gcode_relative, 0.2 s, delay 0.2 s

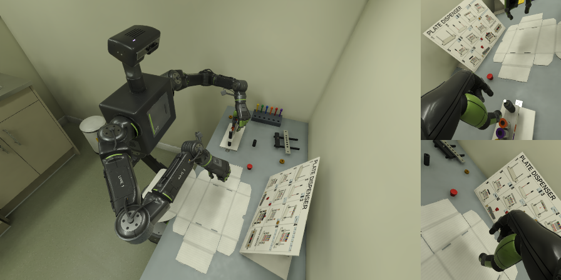R 413 -105 173, 0 0 -100, 94 33 0, 28, tips 15 17 124, 15 76 125, 6 43 74, -10 40 66, -21 39 59. L 404 247 159, -16 -13 -98, -65 76 0, 19, tips 15 -23 124, 15 -71 125, 6 -43 73, -10 -40 64, -21 -39 58. Base. Camera 525 -574 897, -22 66 -72, 95 32 1

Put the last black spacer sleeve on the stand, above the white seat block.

T1 G91 G1 X0.0 Y0.0 Z0.0 A0.0 B0.0 C0.0 S27.4
T2 G91 G1 X35.3 Y12.6 Z-27.0 A2.5 B-2.4 C5.5 S18.3
